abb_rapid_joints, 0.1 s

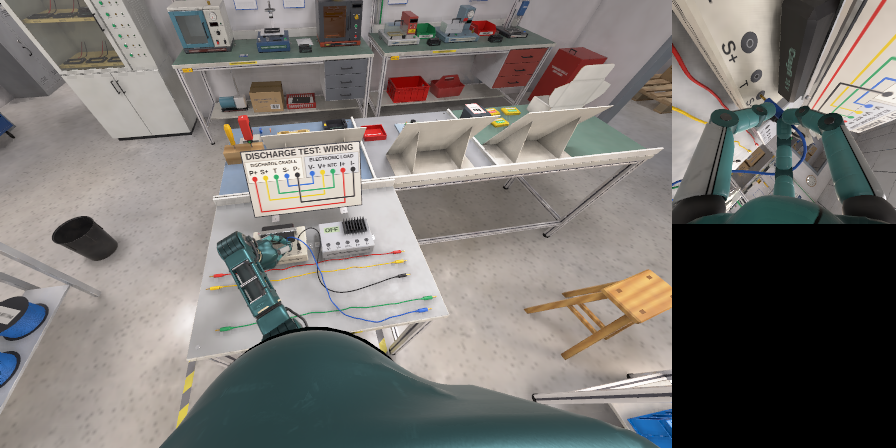R joints -21 21 88 -15 -102 62, 576 37 99, 58 -60 -56, 39 -40 83, 6, tips 0 -21 153, 6 3 149, -6 3 150. Torso joints 704. Base. Camera 102 -19 791, 59 -15 -79, -25 -97 0
MoveAbsJ [-20.6,21.4,87.8,-15.2,-102.2,62.3], vmax, fine, tool0;
g_MoveTo 6.2;
Set_thumb [0.0,-20.5,152.8];
Set_index [5.8,3.4,148.8];
Set_middle [-6.0,3.5,149.8];
Set_torso [703.6];
Set_base [0.0,0.0,0.0];

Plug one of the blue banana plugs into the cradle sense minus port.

MoveAbsJ [-20.5,21.5,87.6,-15.1,-102.2,62.2], vmax, fine, tool0;
g_MoveTo 0.0;
Set_thumb [0.0,-20.1,152.7];
Set_index [-2.6,-2.3,143.2];
Set_middle [3.4,-2.2,143.6];
